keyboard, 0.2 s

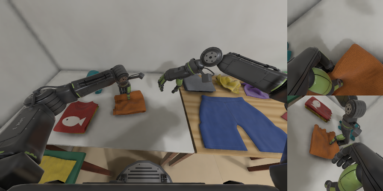R 124 364 361, -10 99 2, -97 -10 22, 42, tips 15 18 124, 21 75 125, 4 75 125, -12 76 121, -28 78 109. L -99 500 432, 5 96 -29, 11 -29 -95, 4, tips 15 -31 125, 21 -51 126, 3 -50 126, -13 -48 122, -28 -49 109. Base. Camera 1297, 0 75 66, 100 0 0

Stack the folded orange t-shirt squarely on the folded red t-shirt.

L> d1 r9 x4
